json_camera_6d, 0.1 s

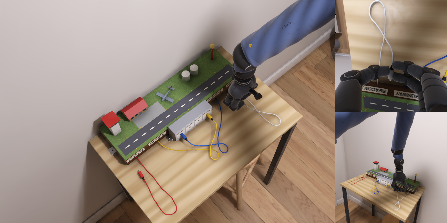R 292 -47 1528, 13 38 91, -76 64 -15, 3, tips 0 -14 159, 15 10 160, -15 13 161. Base. Camera 1384, -8 -48 -87
{"arm": {"position": [0.292, -0.047, 1.528], "rotation": [0.641, 0.670, -0.373, -0.755, 0.637, -0.155], "gripper": 0.003, "thumb": [0.000, -0.014, 0.159], "index": [0.015, 0.010, 0.160], "middle": [-0.015, 0.013, 0.161]}, "base": [0.000, 0.000, 0.000]}

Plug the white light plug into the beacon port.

{"arm": {"position": [0.249, -0.013, 1.511], "rotation": [0.662, 0.661, -0.353, -0.735, 0.665, -0.133], "gripper": 0.000, "thumb": [0.000, -0.001, 0.151], "index": [0.015, 0.001, 0.154], "middle": [-0.015, 0.001, 0.154]}, "base": [0.000, 0.000, 0.000]}
